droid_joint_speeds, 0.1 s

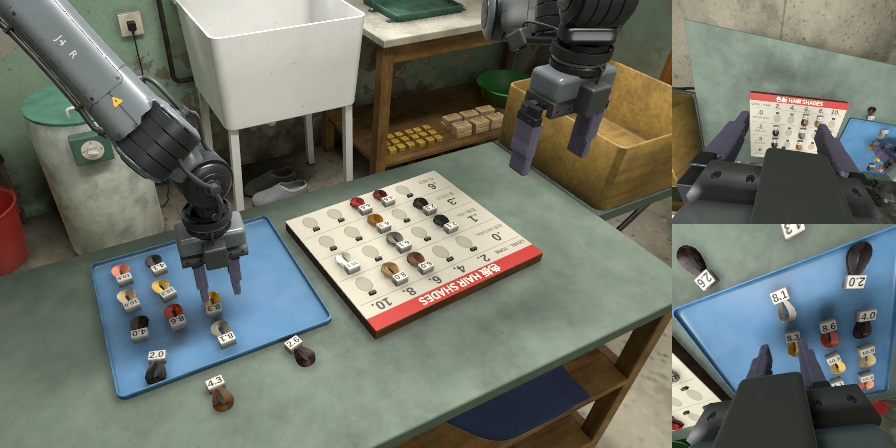R joints 4 66 -61 102 -37 -34 107, 210 -372 859, 0 0 -100, -13 -99 0, 38. L joints 4 0 -30 111 5 -115 25, 388 62 1082, 0 0 -100, 0 -100 0, 94. Torso joints 658. Base. Camera 821 -481 1461, -70 35 -62, 45 89 1

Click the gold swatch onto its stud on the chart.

[-0.01, -0.10, -0.01, -0.19, 0.08, 0.05, -0.07, 0.59, 0.00, 0.00, 0.00, 0.00, 0.00, 0.00, 0.00, 0.00, 0.000, 0.000, 0.000, 0.00]
